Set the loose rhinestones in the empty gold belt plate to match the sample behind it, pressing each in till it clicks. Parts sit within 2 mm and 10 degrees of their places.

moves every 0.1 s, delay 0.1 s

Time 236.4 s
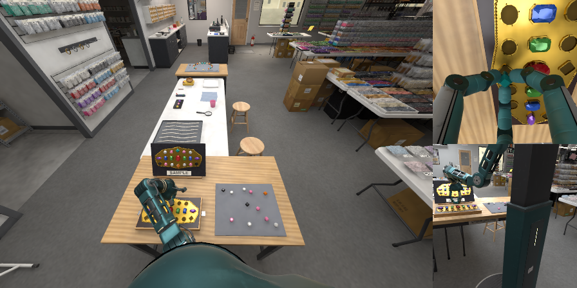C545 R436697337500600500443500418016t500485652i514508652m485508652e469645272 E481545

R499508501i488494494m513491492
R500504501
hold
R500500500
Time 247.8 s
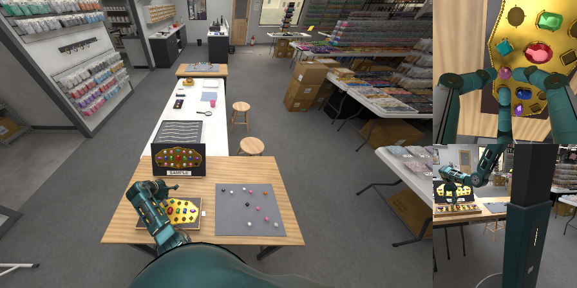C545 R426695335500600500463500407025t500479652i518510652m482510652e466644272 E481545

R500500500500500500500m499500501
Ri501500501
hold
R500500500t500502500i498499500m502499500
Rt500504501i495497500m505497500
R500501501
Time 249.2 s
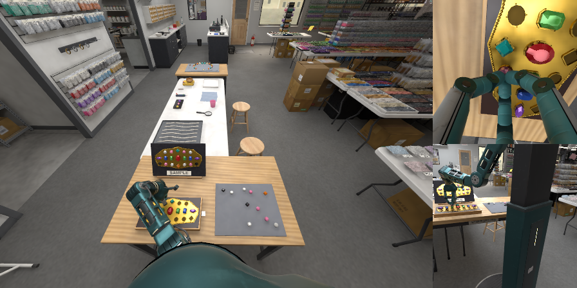C545 R426696335500600500463500407001t500492653i508504653m492504654e465644272 E481545

R500511500t500507496i490494494m510494494
R500513500
R500513501
hold
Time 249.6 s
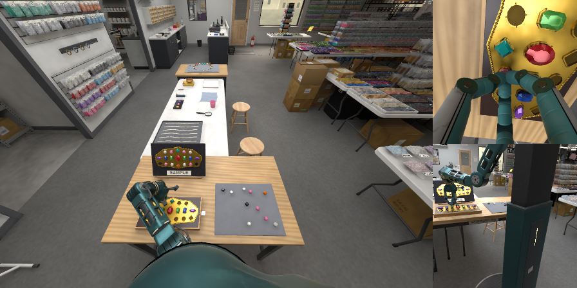C545 R425697336500600501464500407000t500493653i508505653m492504653e464644273 E481545

hold
R500504501t500503498i492496496m507496496
R502496501t500492499i502501498m497502498
R508490500500501500500t500483500i514508500m486508499
R518486498500503500500t500480500i518511500m482511500
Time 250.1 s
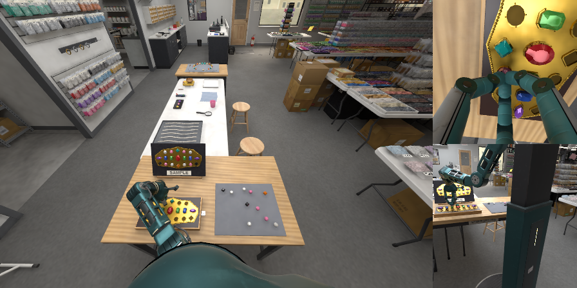C545 R427696335500600500463500407003t500489652i508505652m492505652e467644271 E481545

R536487494500505500500t500485501
R551489492500507500500
R560493491500508500500t500497500
R562495492500509499500
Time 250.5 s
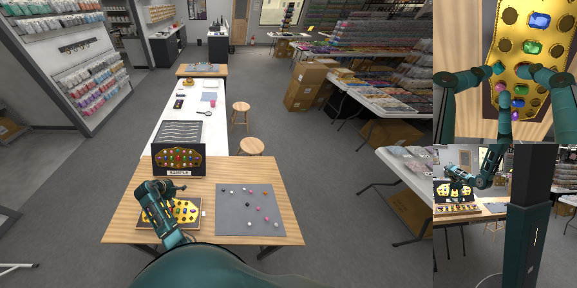C545 R440691333499600500457500409040t500471653i524514652m476514653e473648268 E481545

R563497492500509499500
R564498492500509499500
R564499491500509499500
R564500491500509499500
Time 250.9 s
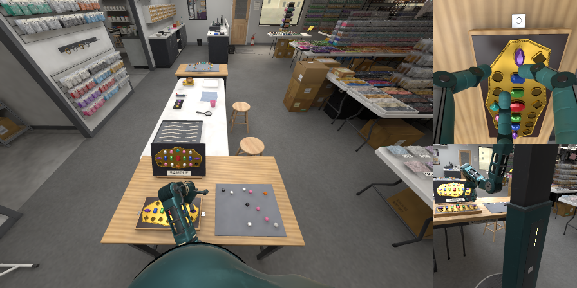C545 R470690329499600500445500417042t500470652i525515652m475515653e488653256 E481545

R564501491500509500500
R564502491500509499500
R563502491500509499500
R563503491500508499500
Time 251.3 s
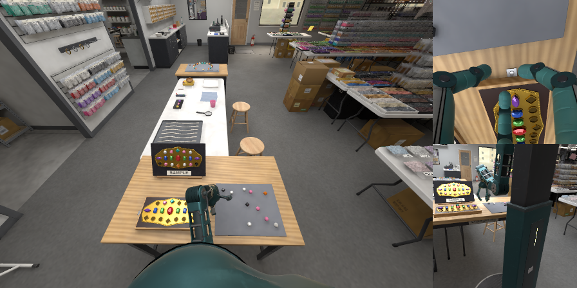C545 R496690325499600500434500425042t500470652i525515652m475515653e493654249 E481545

R564503492500508499500
R565504492500509499500
R564505492500509499500
R564506492500509499500
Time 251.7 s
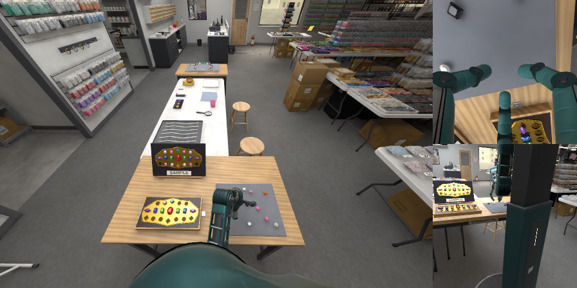C545 R520691322499600500427499432042t500470652i525515652m475515653e495654249 E481545

R564507492500509499500
R563509492500509499500
R561511492500508499500
R556514493500507499500
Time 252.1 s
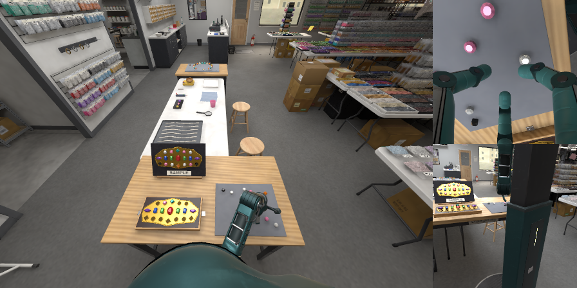C545 R549695318499600500418499443042t500470652i526515652m475515653e502653255 E481545

R541515496500506499500
R525515498
R511509500500502498500
hold
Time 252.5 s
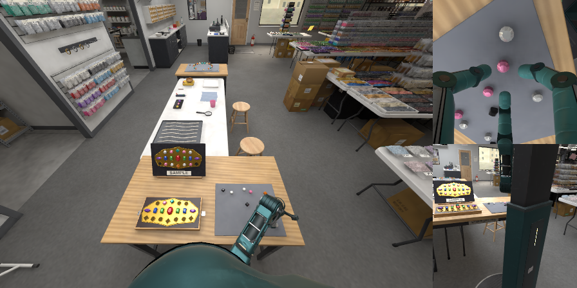C545 R564700316499600500414499449042t500470652i526515652m475515653e506652257 E481545

R499500500500500499500
hold
hold
R500510501t500503500i498499500m503498500
